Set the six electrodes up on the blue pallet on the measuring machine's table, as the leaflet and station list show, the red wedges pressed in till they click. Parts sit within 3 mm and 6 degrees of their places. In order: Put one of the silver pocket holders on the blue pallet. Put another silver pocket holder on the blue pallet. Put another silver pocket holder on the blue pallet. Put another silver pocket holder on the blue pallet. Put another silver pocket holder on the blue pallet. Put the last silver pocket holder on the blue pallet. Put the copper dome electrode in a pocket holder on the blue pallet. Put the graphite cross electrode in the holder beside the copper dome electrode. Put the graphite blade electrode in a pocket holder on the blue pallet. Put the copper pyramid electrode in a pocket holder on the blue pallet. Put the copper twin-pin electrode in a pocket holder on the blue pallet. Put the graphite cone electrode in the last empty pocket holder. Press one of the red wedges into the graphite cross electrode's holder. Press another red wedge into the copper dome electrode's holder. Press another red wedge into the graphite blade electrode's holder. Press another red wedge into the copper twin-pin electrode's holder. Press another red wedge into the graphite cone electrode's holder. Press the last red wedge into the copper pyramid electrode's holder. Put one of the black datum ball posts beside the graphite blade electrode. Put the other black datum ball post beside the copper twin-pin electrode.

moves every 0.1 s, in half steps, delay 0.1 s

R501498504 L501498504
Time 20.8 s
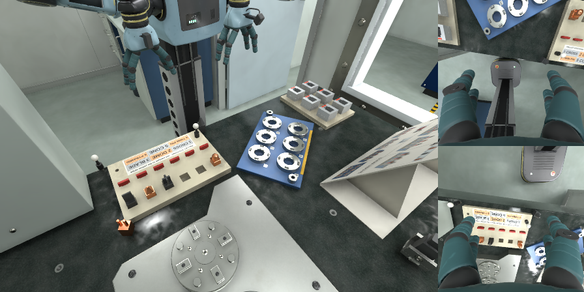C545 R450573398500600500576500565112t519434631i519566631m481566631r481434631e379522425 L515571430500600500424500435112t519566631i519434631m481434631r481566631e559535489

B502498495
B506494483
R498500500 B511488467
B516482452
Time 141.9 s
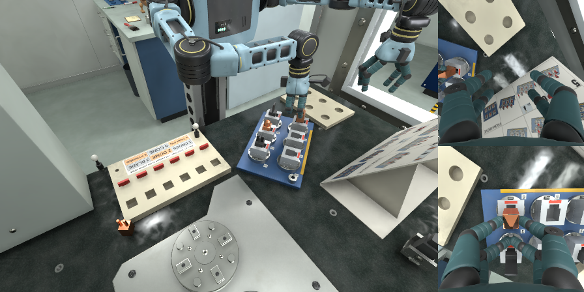C545 R565611403515599493460499408018t519483630i519517631m481505627r481494627e484557386 L621586402500600500599500490060t519538631i519462631m481462631r481538631e609541478

R498500502506500513500
R506500499510500521500
R510500496510500523500t499520492i501468482m500483490r500517490
R508500497508500521500
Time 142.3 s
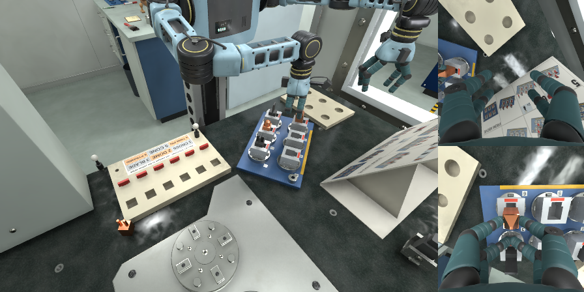C545 R565612403507600497460500408018t519483630i519517631m481505627r481494627e485557387 L621586402500600500599500490060t519538631i519462631m481462631r481538631e609541477

R504498497504500513500
hold
R498496500
hold
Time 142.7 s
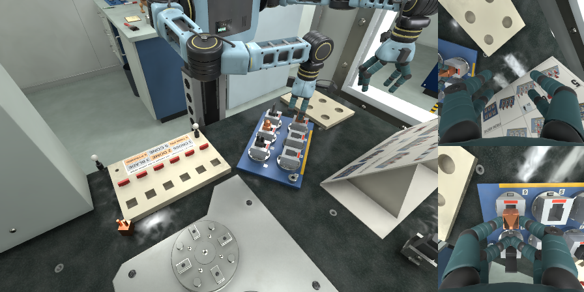C545 R566612403499600500460499408018t518483630i519517631m481505627r481494627e491557390 L621586402500600500599500490060t519538631i519462631m481462631r481538631e609541477

hold
R498506500
R498512500
R498518502
R498518502t500515494i500475488m500487493r500513493
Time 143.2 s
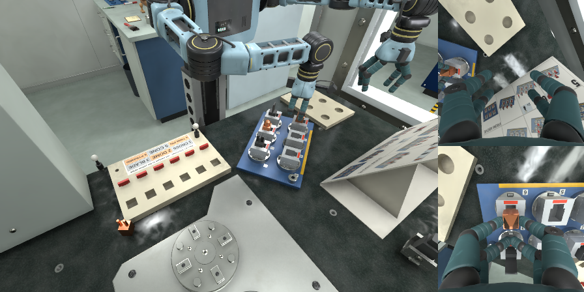C545 R566613403499600500460499408018t518483630i519517631m481505627r481494627e491557390 L621586402500600500599500490060t519538631i519462631m481462631r481538631e609541477

Rt500505498i500491497m500496498r500505498
R496504501t500499500i500501500m500501500r500499500
Rt500497500i500503500m500503500r500497500
Rt500495500i500505500m500504500r500495500
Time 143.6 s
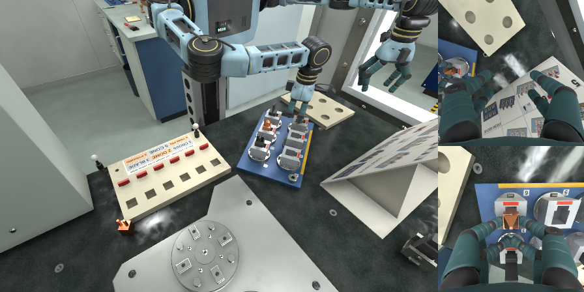C545 R566616403499600500460499408021t518482630i519519631m481506627r481493627e491558390 L621586402500600500599500490060t519538631i519462631m481462631r481538631e609541477

R498500500t500492500i500507499m500514502r500487502
Rt500494500i500505500m500515503r500486503
Rt500498500m500514503r500488503
Rr500492502
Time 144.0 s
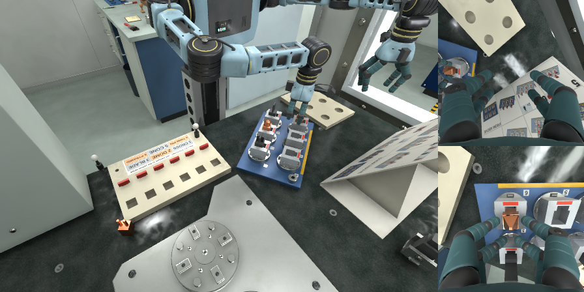C545 R566616403499600500460499408034t518474630i519525631m481516629r481483629e491558390 L621586402500600500599500490060t519538631i519462631m481462631r481538631e609541477

Rm500505501
Rt501500501m500503501r500497501
hold
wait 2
R498462500
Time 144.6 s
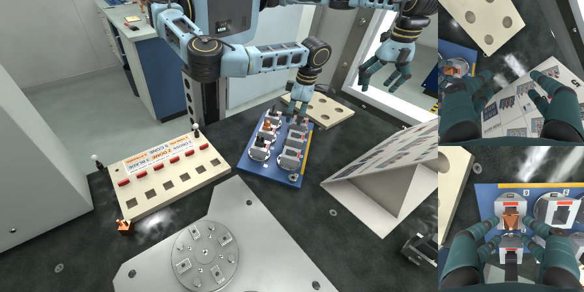C545 R566616403499600500460499408035t519474631i519526631m481525631r481475631e491558390 L621586402500600500599500490060t519538631i519462631m481462631r481538631e609541477

R493428497
R475410484500506500500
R445424467500514500500
R410450439500524500500
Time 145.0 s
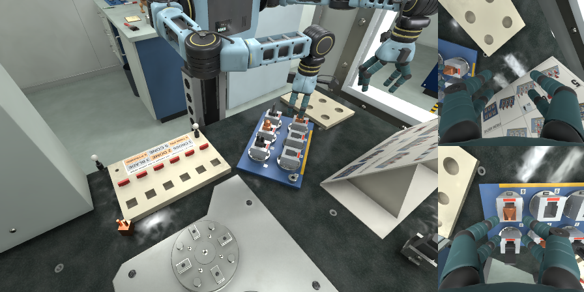C545 R565606402499600500459499409035t519474631i519526631m481525631r481475631e490554388 L621586402500600500599500490060t519538631i519462631m481462631r481538631e609541477

R380476415500532500500
R361492402500536500500
R355500400502538502500
R353500400502538502500
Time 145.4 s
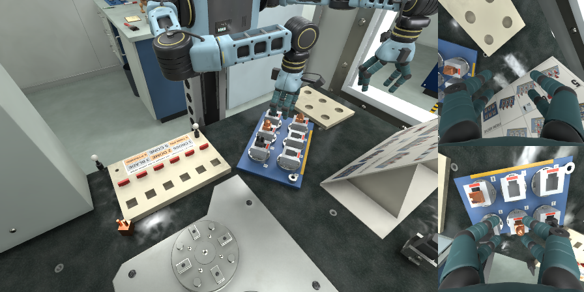C545 R547600389501600499444500417035t519474631i519526631m481525631r481475631e471552381 L621586402500600500599500490060t519538631i519462631m481462631r481538631e609541477

R353500400500538502500
R355500400500538502500
R355500400500540502500
R355500400501540504500
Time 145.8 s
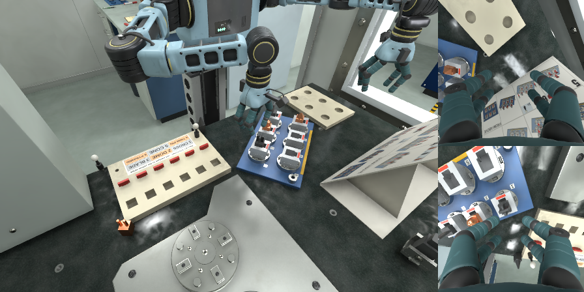C545 R519600369501600500425501434035t519474631i519526631m481525631r481475631e440551381 L621586402500600500599500490060t519538631i519462631m481462631r481538631e609541477

R353500400500540502500
R354500398498538502500
R355502400498538502500
R355510400498538502500e442484530
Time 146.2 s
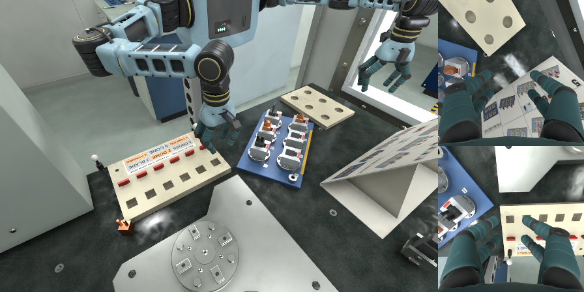C545 R496600353501600500413501451035t519474631i519526631m481525631r481475631e426550385 L621586402500600500599500490060t519538631i519462631m481462631r481538631e609541477

R355520400500538502500
R357534399498538502500
R355550401498538502500
R357556401498540500500
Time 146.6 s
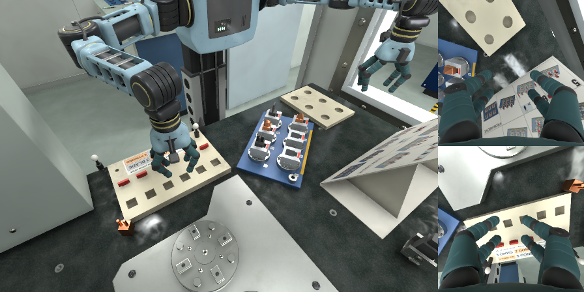C545 R471603335500600501404501473035t519474631i519526631m481525631r481475631e418548390 L621586402500600500599500490060t519538631i519462631m481462631r481538631e609540477

R362556406498538500500
R387542424496530503500
R418530447496522503500
R454514471
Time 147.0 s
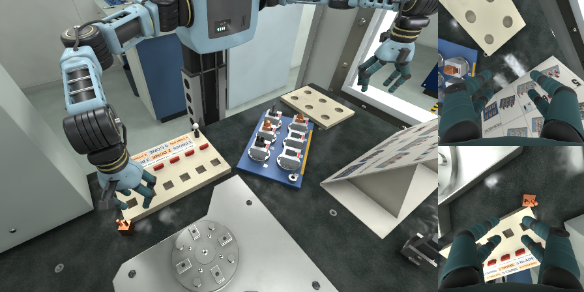C545 R447613318501600502400501495035t519474631i519526631m481525631r481475631e419550389 L621586402501600500599499490060t519538631i519462631m481462631r481538631e609540477

R480506487496506503500
R493500497
hold
hold
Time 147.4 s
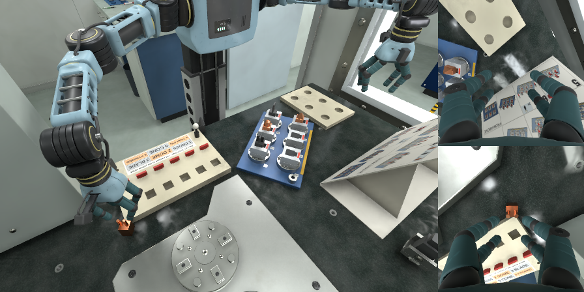C545 R441615314500600501400500500035t519474631i519526631m481525631r481475631e422551388 L621586402500600500599500490060t519538631i519462631m481462631r481538631e609540477

hold
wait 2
R503498506
hold
R503496506
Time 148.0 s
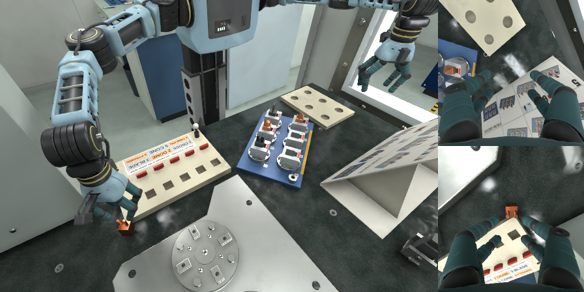C545 R441615314500600500400500500035t519474631i519526631m481525631r481475631e421551388 L621586402500600500599500490060t519538631i519462631m481462631r481538631e609540477

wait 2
R501498504
hold
R500502502
R498510502500498500500
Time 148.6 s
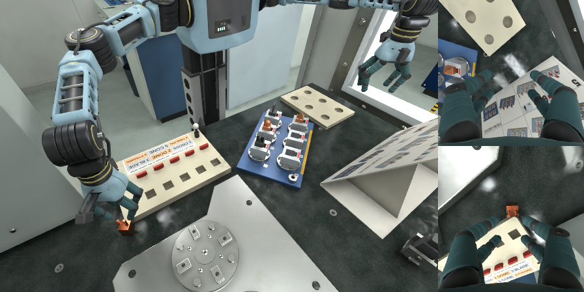C545 R442615314500600500400500500035t519474631i519526631m481525631r481475631e421551388 L621586402500600500599500490060t519538631i519462631m481462631r481538631e609540477

R496518503
R496524503498498500500
R496524503
R498526502
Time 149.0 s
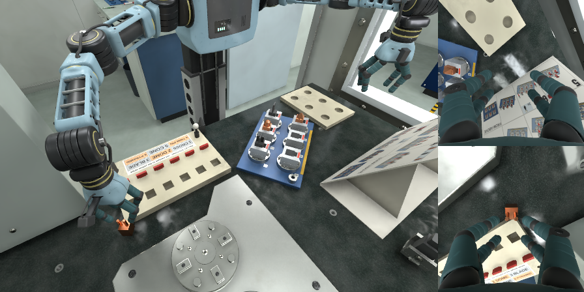C545 R441619314500600500400500499035t519474631i519526631m481525631r481475631e422552388 L621586402500600500599500490060t519538631i519462631m481462631r481538631e609540477

R498526502
R500526502
R501524504
R501522504
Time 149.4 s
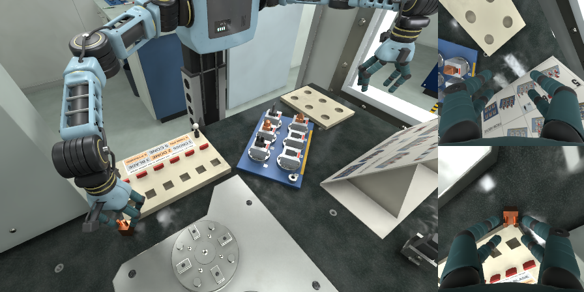C545 R441624314500600500400500499035t519474631i519526631m481525631r481475631e423554388 L621586402500600500599500490060t519538631i519462631m481462631r481538631e609540477

R501516504
R501508504
hold
hold
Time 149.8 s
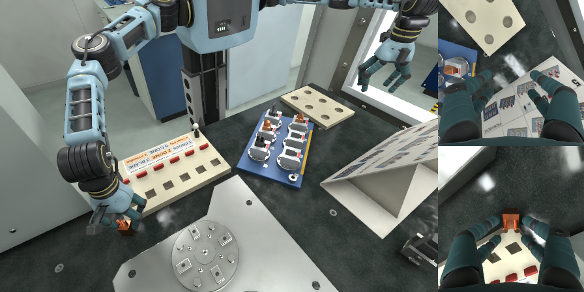C545 R441627314500600500400500499035t519474631i519526631m481525631r481475631e423555387 L621586402500600500599500490060t519538631i519462631m481462631r481538631e609540477

Rt500507500i500494500m500494500r500506500
Rt500513500i500488500m500488500r500512500
Rt500512500i500488500m500488500r500512500
Rt500503499i500496499m500496499r500504499
Rt500509495i500486494m500488495r500511495
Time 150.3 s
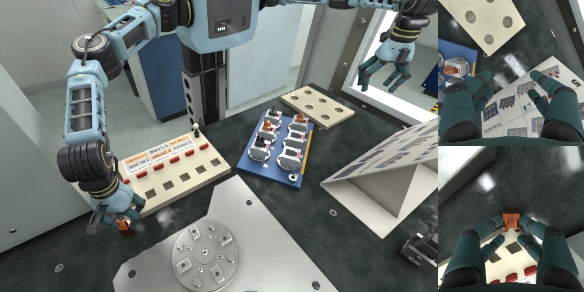C545 R441626314500600500400500499021t519482632i519519632m481517631r481483631e423555387 L621586402500600500599500490060t519538631i519462631m481462631r481538631e609540477

Rt500517491i500474487m500479489r500521489
Rt500520490i500470484m500475486r500525486
Rm500483490r500517490
Rt500521490i500468483m500483490r500517490
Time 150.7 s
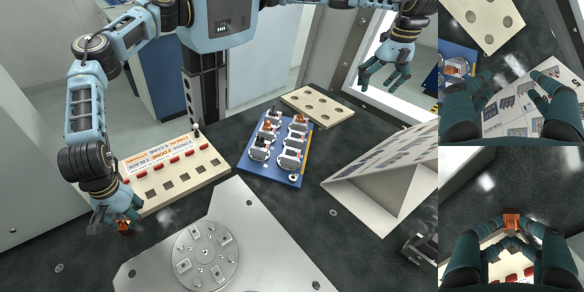C545 R441627314500600500400500499019t519483630i519518631m481505626r481494626e423555387 L621586402500600500599500490060t519538631i519462631m481462631r481538631e609540477

Rt500521491
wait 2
R500460502
R503422504500498498500
R516380509500494498500
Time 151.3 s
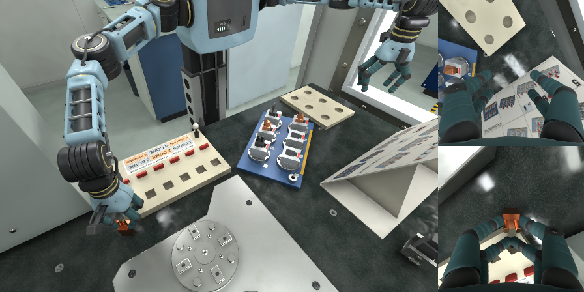C545 R441624314500600500400500499018t519484630i519518631m481505626r481494626e422553388 L621586401500600500599500490060t519538631i519462631m481462631r481538631e609540477

R534364520500490500500
R576384540500478500500
R616422557500466500500
R646460568500456502500
